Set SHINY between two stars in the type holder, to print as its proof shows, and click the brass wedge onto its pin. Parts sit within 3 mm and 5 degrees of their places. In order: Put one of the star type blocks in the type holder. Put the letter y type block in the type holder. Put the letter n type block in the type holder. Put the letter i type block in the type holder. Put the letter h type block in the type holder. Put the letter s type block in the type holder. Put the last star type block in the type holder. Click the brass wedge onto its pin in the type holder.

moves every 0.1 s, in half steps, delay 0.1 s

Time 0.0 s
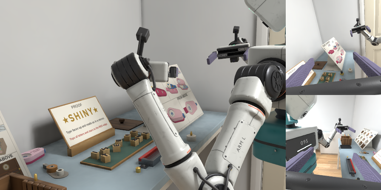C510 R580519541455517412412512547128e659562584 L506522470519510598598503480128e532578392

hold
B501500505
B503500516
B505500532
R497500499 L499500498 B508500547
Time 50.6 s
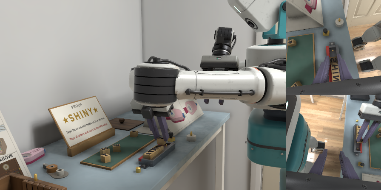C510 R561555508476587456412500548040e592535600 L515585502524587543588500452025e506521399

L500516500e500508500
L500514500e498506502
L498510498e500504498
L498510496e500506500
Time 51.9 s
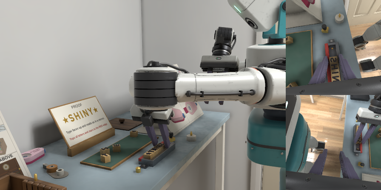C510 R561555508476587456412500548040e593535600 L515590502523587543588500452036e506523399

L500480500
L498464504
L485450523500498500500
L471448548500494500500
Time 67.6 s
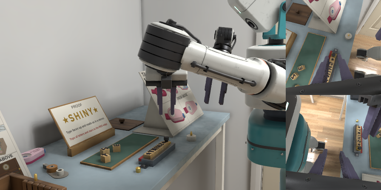C510 R561555508476587456412500548040e592535600 L519560503503589546600500493028e510503398

L498494496
hold
L500500500
hold
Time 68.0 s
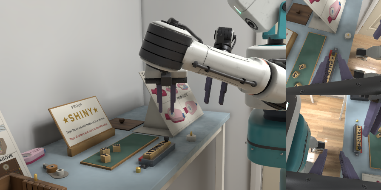C510 R561555508476587456412500548040e592535600 L519559502503589545600500493028e511502396

hold
hold
hold
hold
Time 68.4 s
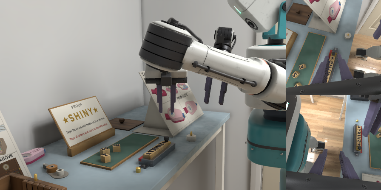C510 R561555508476587456412500548040e592535600 L519559502503589545600500493028e511502396

hold
hold
hold
hold
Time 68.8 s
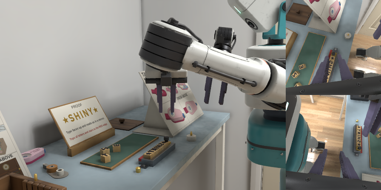C510 R561555508476587456412500548040e592535600 L519559502503589545600500493028e511502396

done
